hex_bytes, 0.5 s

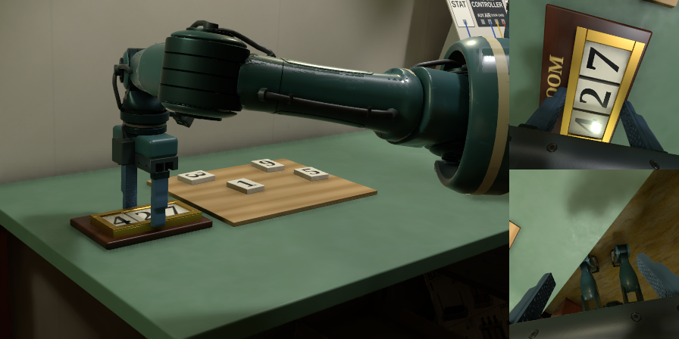R 480 105 1183, 0 100 0, 100 0 -1, 110. L -149 353 1020, 0 100 0, 63 0 -78, 72. Base. Camera 385, 1 27 96, 100 -5 0

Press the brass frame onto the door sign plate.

8008008008008008000007FF7FE7EE800800800799800800800
